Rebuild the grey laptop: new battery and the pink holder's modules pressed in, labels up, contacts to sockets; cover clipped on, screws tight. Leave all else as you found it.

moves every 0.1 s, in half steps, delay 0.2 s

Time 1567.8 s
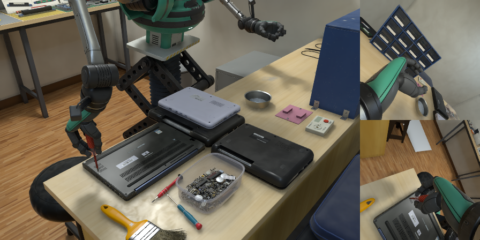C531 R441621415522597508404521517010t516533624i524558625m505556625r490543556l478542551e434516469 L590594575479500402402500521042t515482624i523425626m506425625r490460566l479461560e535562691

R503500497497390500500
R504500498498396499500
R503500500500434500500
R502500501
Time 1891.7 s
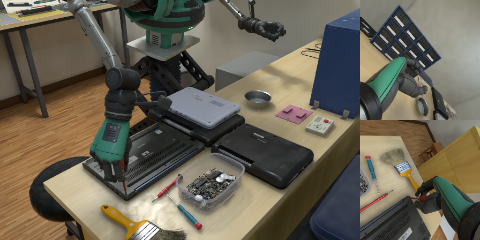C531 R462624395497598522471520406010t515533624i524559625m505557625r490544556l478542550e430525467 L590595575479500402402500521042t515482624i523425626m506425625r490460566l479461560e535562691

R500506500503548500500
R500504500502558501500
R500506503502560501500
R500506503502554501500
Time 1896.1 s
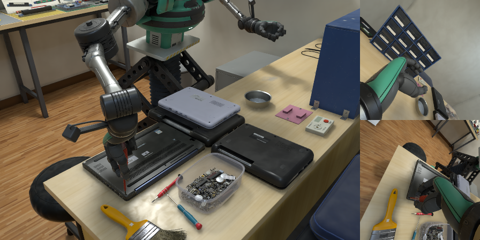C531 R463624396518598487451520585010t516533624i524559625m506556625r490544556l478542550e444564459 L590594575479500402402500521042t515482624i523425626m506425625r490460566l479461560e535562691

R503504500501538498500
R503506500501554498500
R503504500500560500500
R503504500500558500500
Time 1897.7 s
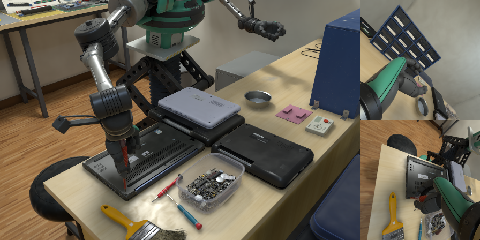C531 R464622396516598485467520592010t516533624i524559625m506557625r490544556l478542550e444563459 L590594575479500402402500521042t515482624i523425626m506425625r490460566l479461560e535562691

R498500499500394500500
R498500499500394500500
R500500500498394499500
R500500500500394500500
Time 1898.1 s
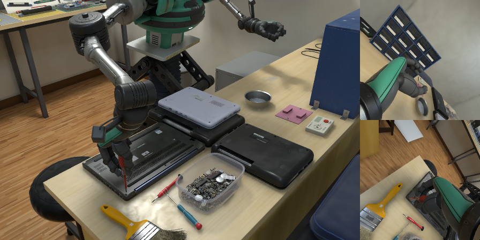C531 R464622396522598500412520543010t516533624i524559625m506557625r490544556l478542550e440559460 L590594575479500402402500521042t515482624i523425626m506425625r490460566l479461560e535562691

R498498499500394500500
R500498497500396500500
R498498499500396500500
R498498499498396499500t500517495
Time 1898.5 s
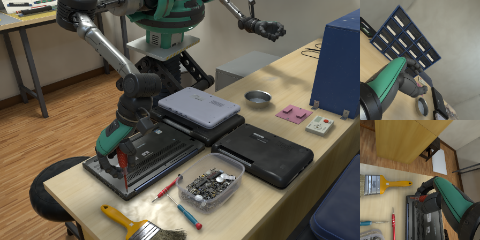C531 R463622396515598516407520468010t516533624i524559625m506557625r490544556l478542550e433543462 L590594575479500402402500521042t515482624i523425626m506425625r490460566l479461560e535562691

R498498499498396499500
R500498497498396499500
R501500496498396499500
R501498496498400499500
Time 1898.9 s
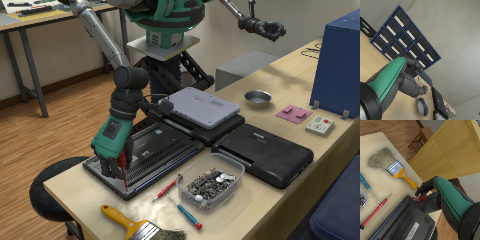C531 R463623396500597523455520413010t516533624i524559625m506557625r490544556l478542550e431527466 L590594575479500402402500521042t515482624i523425626m506425625r490460566l479461560e535562691

R500498497498406499500
R500498497497434497500
hold
hold
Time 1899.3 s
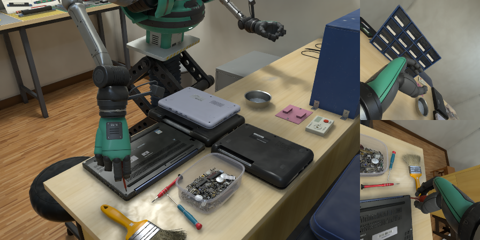C531 R462623396485597518522521405010t516533624i524559625m506557625r490544556l478542550e428522470 L590594575478500402402500522042t515482624i523425626m506425625r490460566l479461560e535562691

R501498498500500500500
hold
hold
R498504499
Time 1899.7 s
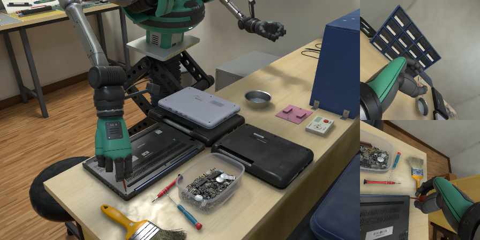C531 R462623395485598516528520406010t516533624i524559625m506557625r490544556l478542550e427523471 L590595575478500402402500522042t515482624i523425626m506425625r490460566l479461560e535562691

R498508496
hold
R500502500
R500502500
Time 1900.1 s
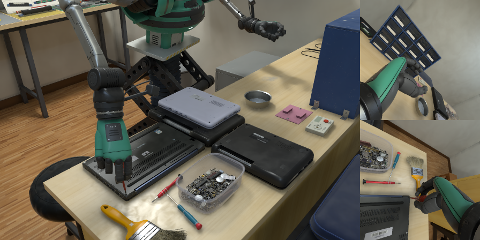C531 R462624395485598516528520406010t516533624i524559625m506557625r490544556l478542550e427523470 L590594575479500402402500521042t515482624i523425626m506425625r490460566l479461560e535562691

R500504500
R500504500
hold
hold
R500502503
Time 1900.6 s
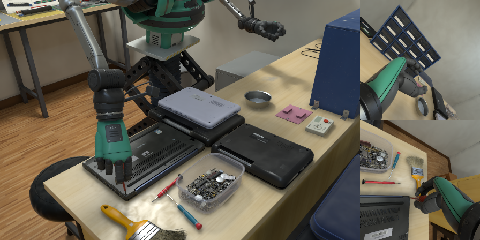C531 R462624395485598516528520406010t516533624i524559625m506557625r490544556l478542550e427524470 L590595575479500402402500521042t515482624i523425626m506425625r490460566l479461560e535562691

hold
hold
R502502501501502498500
R502502501503516500500
R500504503502532501500
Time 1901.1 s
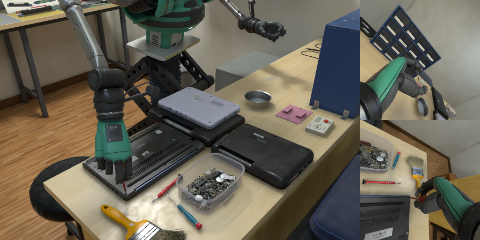C531 R462624395485598516528520406010t516533624i524559625m506557625r490544556l478542550e427524470 L590595575479500402402500521042t515482624i523425626m506425625r490460566l479461560e535562691

R500504503502546501500
R500506503500558500500
R499506502500560500500
R499504502503554500500
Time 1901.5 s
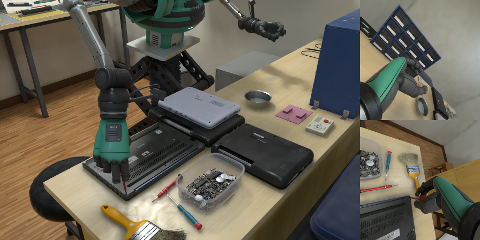C531 R462624395490597520503520402010t516533624i524559625m506557625r490544556l478542550e429523469 L590595575479500402402500521042t515482624i523425626m506425625r490460566l479461560e535562691

R500504500503534500500
R500504500500514500500
R502504501
hold
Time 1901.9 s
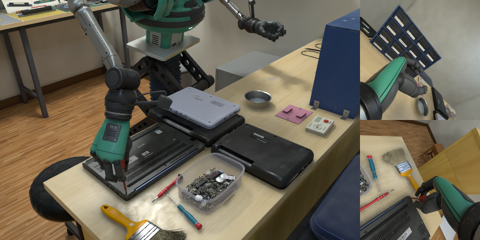C531 R462624395496598522472520406010t515533624i524559625m506557625r490544556l478542550e430525467 L590595575479500402402500521042t515482624i523425626m506425625r490460566l479461560e535562691

R500504500502502501500
R500506500503514500500
R500506500501530498500
R500506500500548500500
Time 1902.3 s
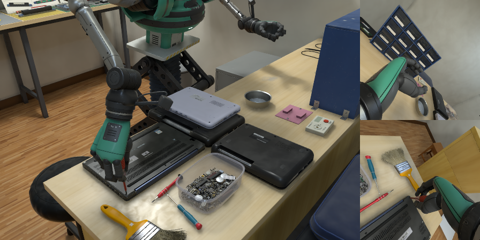C531 R462624395496597522470520407010t515533624i524559625m506557625r490544556l478542550e431525467 L590594575479500402402500521042t515482624i523425626m506425625r490460566l479461560e535562691

R500506500502560501500
R500504500502562501500
R497504500500554500500
R497504500500534500500
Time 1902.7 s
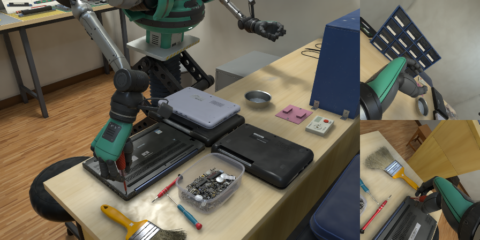C531 R462624396505597522439520423010t515533624i524559625m506557625r490544556l478542550e432529465 L590595575479500402402500521042t515482624i523425626m506425625r490460566l479461560e535562691

hold
hold
R500504500500502500500
R500506500500514500500
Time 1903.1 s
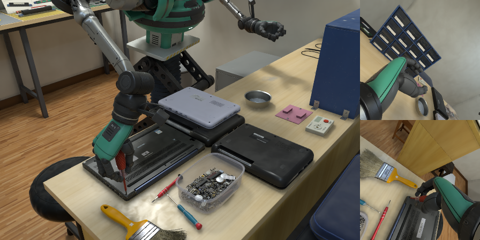C531 R462624396509598520425520437010t515533624i524558625m506557625r490544556l478542550e432533464 L590595575479500402402500521042t515482624i523425626m506425625r490460566l479461560e535562691

R500506500500530500500
R500504500503548500500
R499504502503560500500
R499506502500560500500
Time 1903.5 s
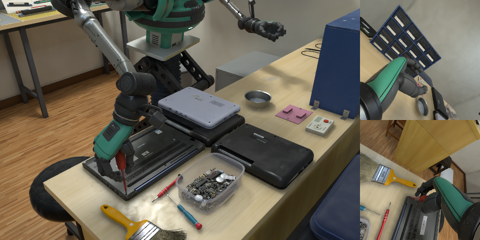C531 R462624396512598518416520449010t515533624i524558625m506557625r490544556l478542550e433535463 L590595575479500402402500521042t515482624i523425626m506425625r490460566l479461560e535562691

R499506502500554500500
R499506502502534501500
hold
hold
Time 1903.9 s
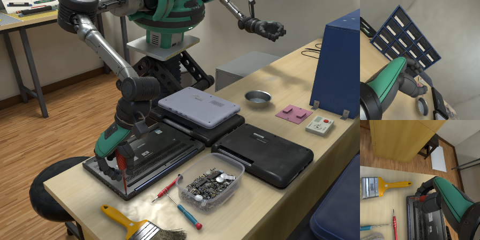C531 R463624396519597512403520486010t515533624i524558625m506557625r490544556l478542550e434545462 L590595575479500402402500521042t515482624i523425626m506425625r490460566l479461560e535562691

hold
R500506500500508500500
R500504500500524500500
R500504500501540498500
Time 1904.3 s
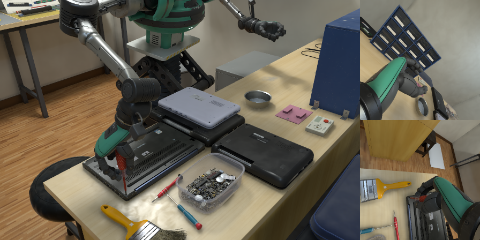C531 R463624396518598512403520489010t515533624i524558625m506557625r490544556l478542550e434547461 L590595575479500402402500521042t515482624i523425626m506425625r490460566l479461560e535562691

R500506500501554498500
R499506502500560500500
R500504503502560501500
R502504501502546501500
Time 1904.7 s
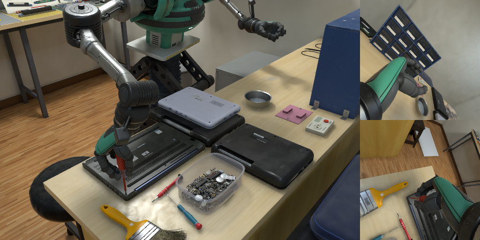C531 R463624396522597506404520520010t515533624i524558625m506557625r490544556l478542550e436554461 L590594575478500402402500522042t515482624i523425626m506425625r490460566l479461560e535562691

R500506500500524500500
R500504500500506500500
hold
hold
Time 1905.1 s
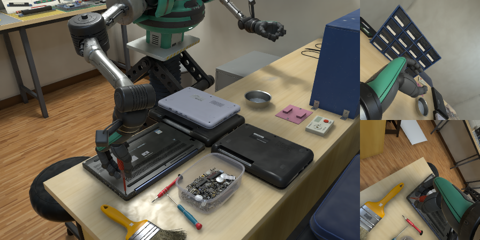C531 R463624396522598500413520544010t515533624i524558625m506557625r490544556l478542550e439560460 L590595575479500402402500521042t515482624i523425626m506425625r490460566l479461560e535562691

R501506498500508500500
R501506498500522500500
R501504498501540498500
R501504498501554498500
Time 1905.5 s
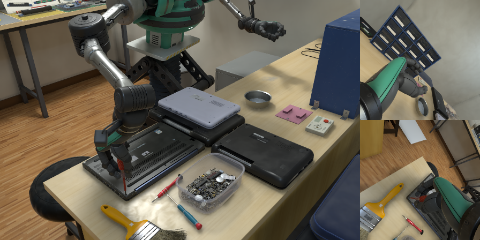C531 R463624396522598499415520548010t515533624i524558625m506557625r490544556l478542550e439560460 L590595575479500402402500521042t515482624i523425626m506425625r490460566l479461560e535562691

R503504500500560500500
R503506500500560500500
R503506500500546500500
hold
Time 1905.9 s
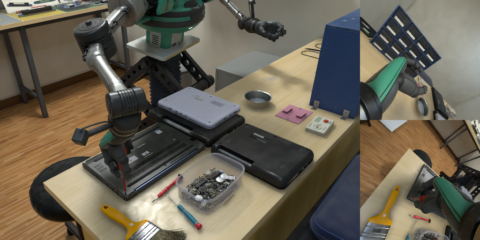C531 R463624396520598491439520576010t515533624i524558625m506557625r490544556l478542550e443564460 L590595575479500402402500521042t515482624i523425626m506425625r490460566l479461560e535562691

R500506500500506500500t502518493
hold
hold
R500504497501508498500
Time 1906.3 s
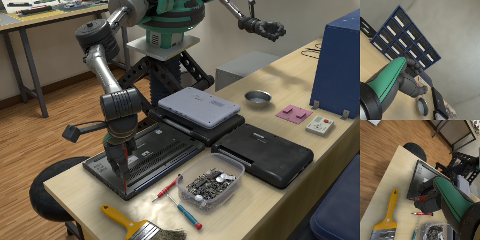C531 R463624396518598487451520585010t515533624i524558625m506557625r490544556l478542550e444564459 L590595575479500402402500521042t515482624i523425626m506425625r490460566l479461560e535562691

R500504497501522498500
R500506500500540500500
R502504501500556500500
R500504500503562500500
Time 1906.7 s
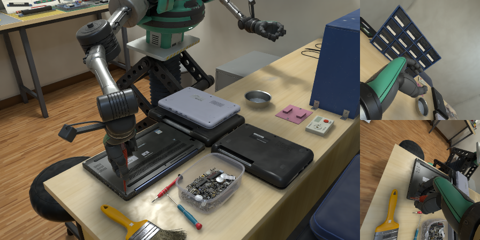C531 R463625396517598486461520590010t515533624i524558625m506557625r490544556l478542550e445565459 L590595575479500402402500521042t515482624i523425626m506425625r490460566l479461560e535562691

R501504498503560500500
R501504498500544500500
R500504500500522500500
hold
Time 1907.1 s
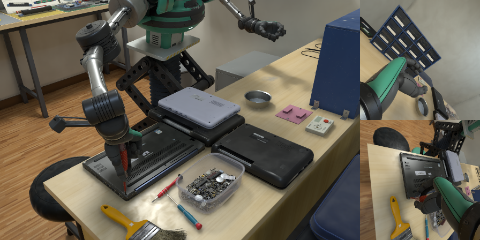C531 R463625396509598481501519598010t515533624i524558625m506556625r490544556l478542550e445565459 L590595575479500402402500521042t515482624i523425626m506425625r490460566l479461560e535562691

hold
R500494500
R499484502500492500500
R498484499500456500500
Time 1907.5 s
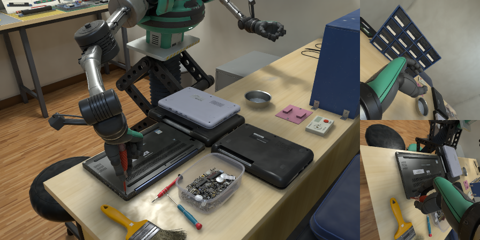C531 R463625396508598480506520598010t515533624i524558625m506556625r490544556l478542550e444565460 L590595575479500402402500521042t515482624i523425626m506425625r490460566l479461560e535562691

R498492499498418499500
R500498500498398499500
R498498499499394502500
R498500499499394502500
